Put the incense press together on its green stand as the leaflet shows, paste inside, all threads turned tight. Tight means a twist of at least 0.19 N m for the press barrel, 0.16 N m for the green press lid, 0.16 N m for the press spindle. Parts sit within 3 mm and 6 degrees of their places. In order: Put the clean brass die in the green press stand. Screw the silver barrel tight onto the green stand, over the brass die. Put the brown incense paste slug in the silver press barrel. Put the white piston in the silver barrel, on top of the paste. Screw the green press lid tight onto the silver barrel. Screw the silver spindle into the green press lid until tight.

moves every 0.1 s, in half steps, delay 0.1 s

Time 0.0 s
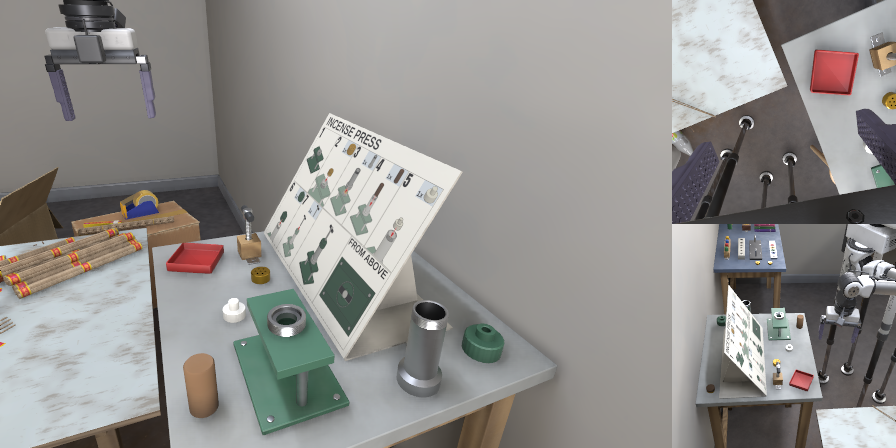C525 R409536417502600505596497526110e337495363

hold
B496498497
B487492491
B474484482
B461476474
B452471469
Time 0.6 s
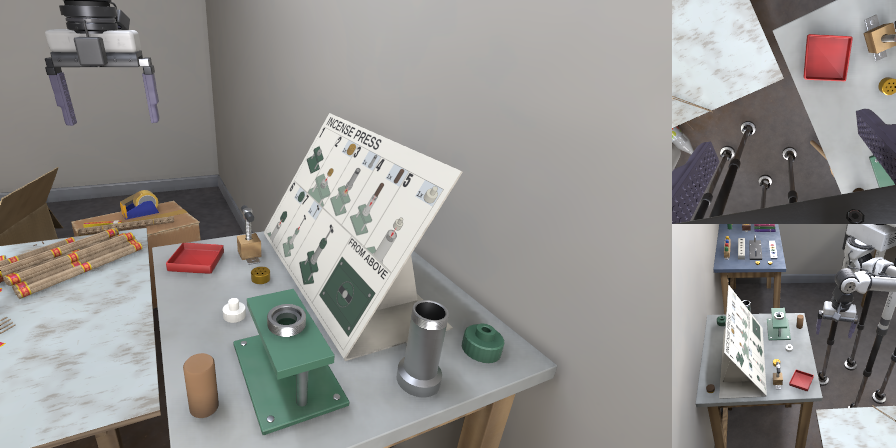C525 R415537408502600504597497523110e340496358

B449469466
B450470466
B454473469
B463478475
B475485483
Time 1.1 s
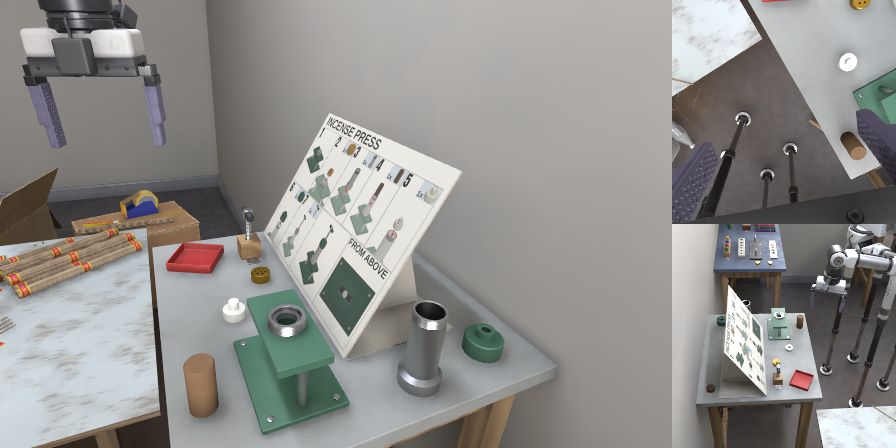C525 R431536373503600505599497511110e350495332

B488493492
hold
hold
hold
hold
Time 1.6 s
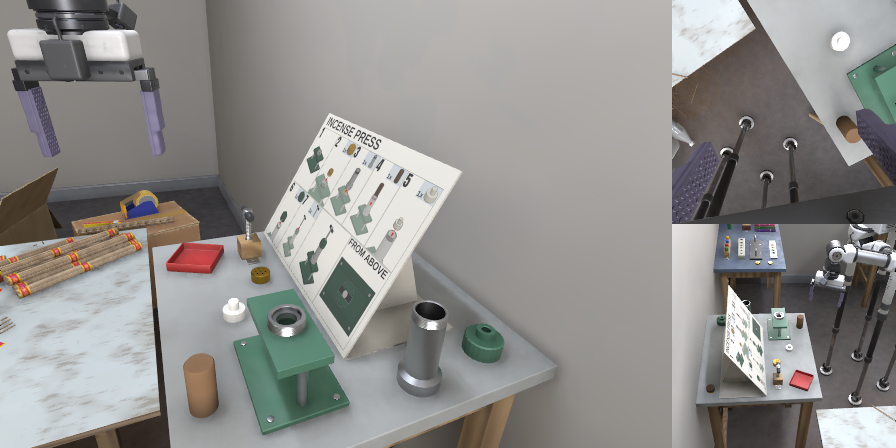C525 R433537367503600504600497509110e352495325

hold
hold
R506498506503502499460
R513498513507506497460
R522516524511510495460
R530542534514512493500
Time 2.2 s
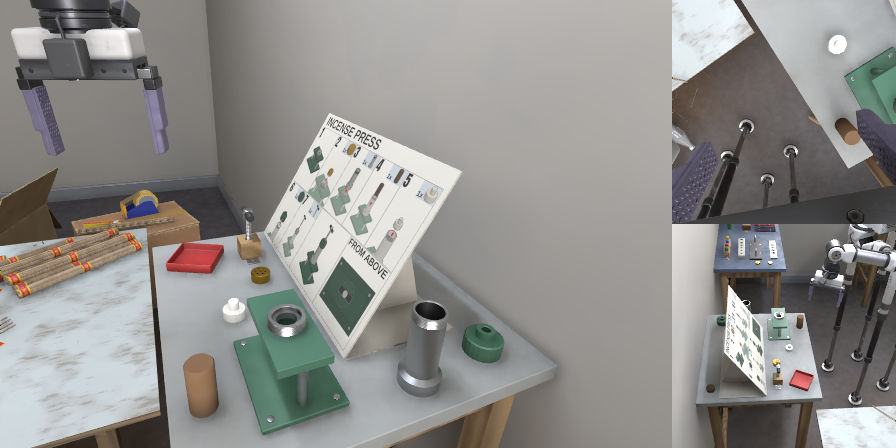C525 R435536368504600507600495506109e353497326

R540564548524518489460e504546515
R551576558530524487468e501554513
R555582563538530487500e502564511
R558586565542530487500e503568509
R557586566547530488500
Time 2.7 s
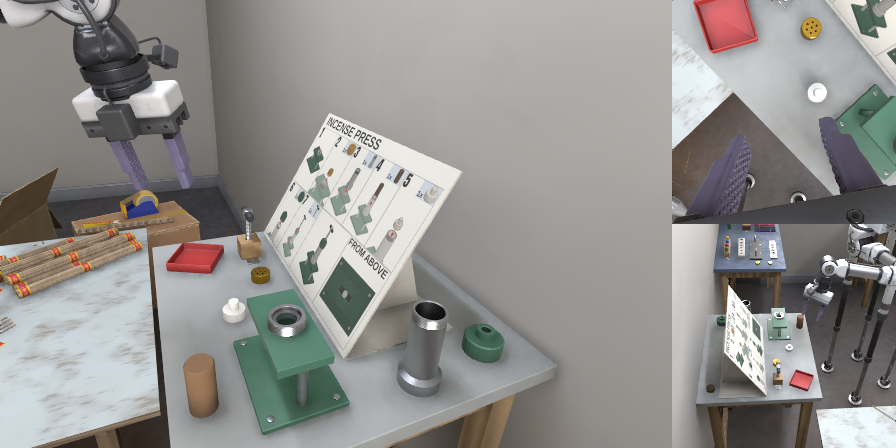C525 R445552381516595526598487487055e354508330

R557584566548530489500
R558582565548528493500
R557582562547526495500
R551576558540520498500
R545568549533516498500
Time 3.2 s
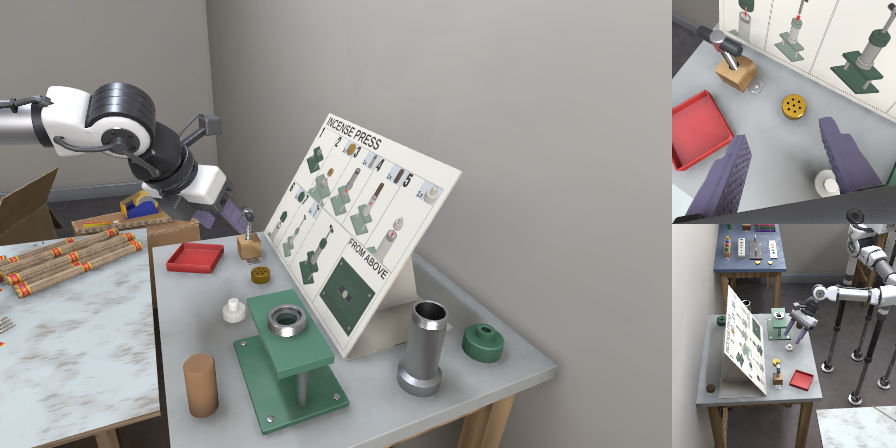C525 R460574398533576556590492457055e357528332

R535552538523510498500
R524536525516506498500
R512518515
R504506505503502499500
R499500502
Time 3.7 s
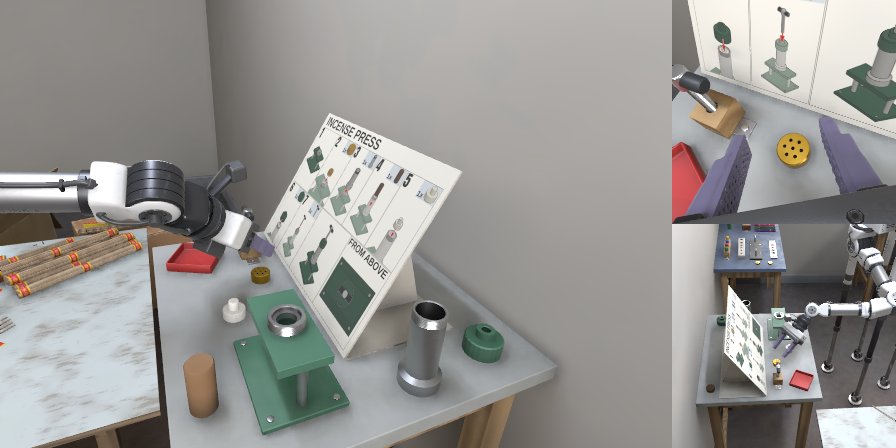C525 R469587407540564565586500448055e363540333

hold
hold
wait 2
R499500502
hold
hold
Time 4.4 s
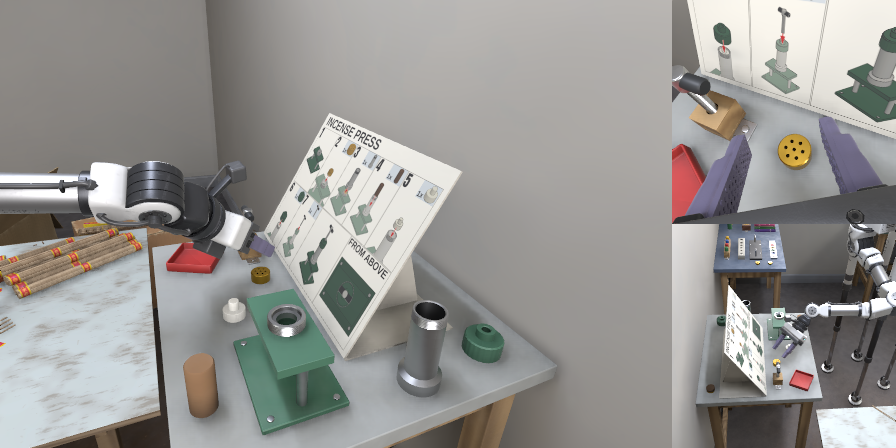C525 R468587407540564565585500448055e363540333

hold
R507516507
R513536513
R511552512
R506554509
R503546502
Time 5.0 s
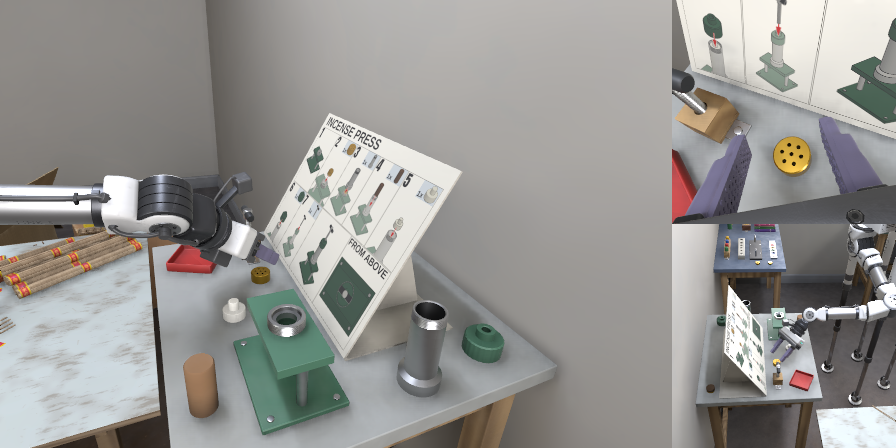C525 R470593409540564565585500448055e366543334

R503534499
R500518500
hold
hold
hold
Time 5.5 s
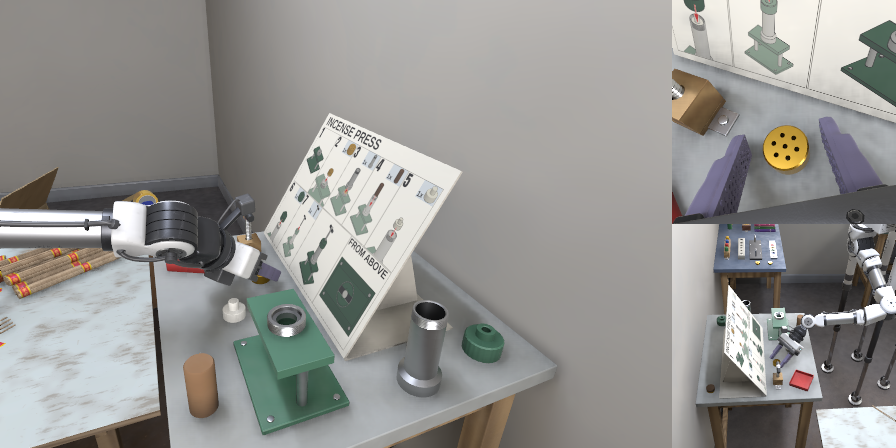C525 R471600410540564565585500448055e367548333

R500500500500500500460
R500500500500500500460
R500500500500500500460
hold
hold
R500500500500500500460
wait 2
R500488500500498500500
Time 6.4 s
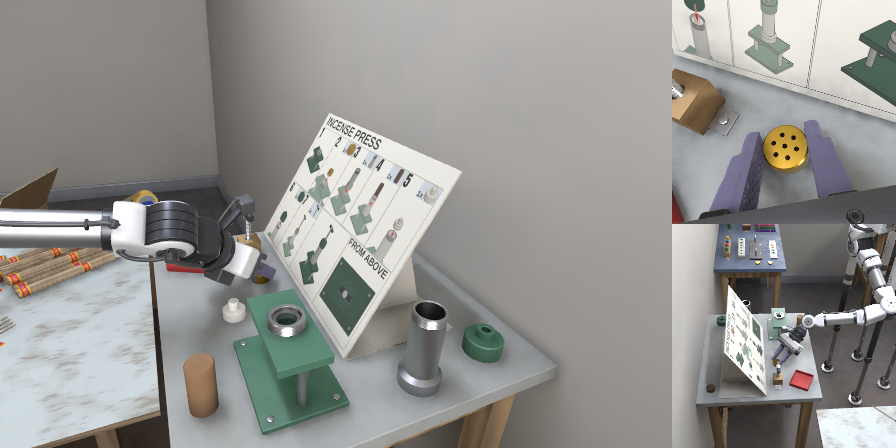C525 R471600410540564565585500448033e367548333

R501466498
R504440491500494500500
R508420477499490502500e501478510
R515422455499486502500e507484512
R525436430500482500500e518500512
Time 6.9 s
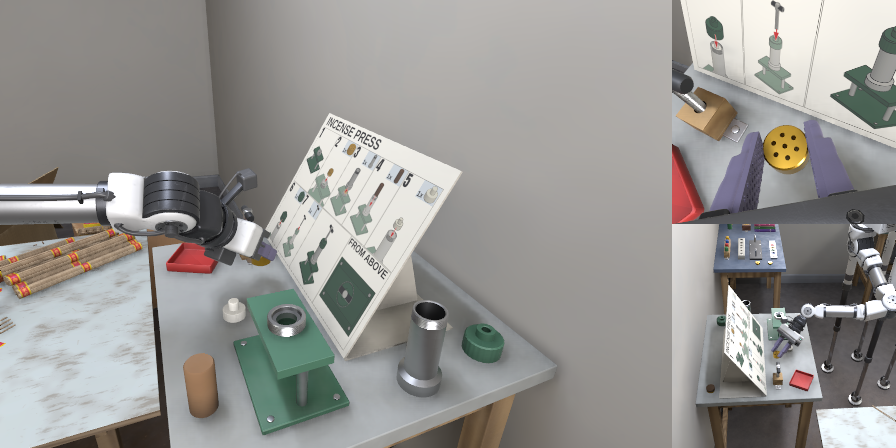C525 R472586404535565567589500454033e367543335

R534452409500478500500e534510518
R540464392500474500500
R542470386500474500500
R544472383502474501500
R544472387502476501500
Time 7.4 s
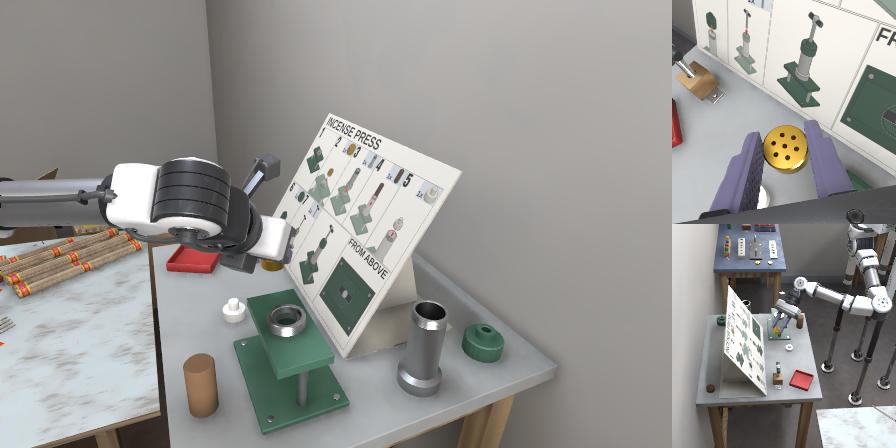C525 R481576380521565573596500472033e377546340

R542474393502478501500
R532478411500484500500
R525484433500488500500
R515490459
R508494481
